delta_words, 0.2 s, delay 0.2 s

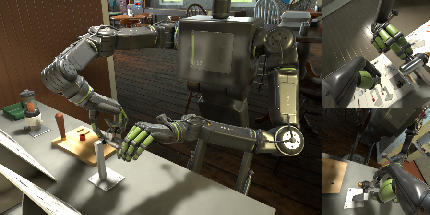R -162 377 655, 1 100 0, 87 -1 49, 38, tips 14 20 124, 24 73 125, 6 73 125, -10 40 66, -21 39 60. L -103 393 560, -68 51 -53, 40 86 31, 0, tips 15 -41 124, 21 -51 125, 4 -50 125, -12 -51 122, -28 -53 109. Base. Camera 1393, -1 42 91, 100 2 0

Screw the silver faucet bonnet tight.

R right 3 up 1 near 3 ccw 44 tipleft 1 open 1t500500500i500500500m500500500r500500499l500500500 L right 1t501497499i500503499m500500500r500500500l500500500 B500500500
